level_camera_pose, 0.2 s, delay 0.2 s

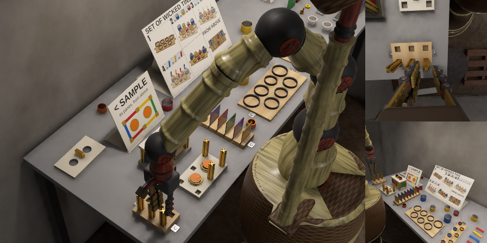R -27 1274 826, 2 100 1, 80 -1 -59, 28. Base. Camera 1398, 2 74 68, 100 -2 0
R493819457502600501580499441028 B500500500

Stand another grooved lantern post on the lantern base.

R493825457501600500580499440028
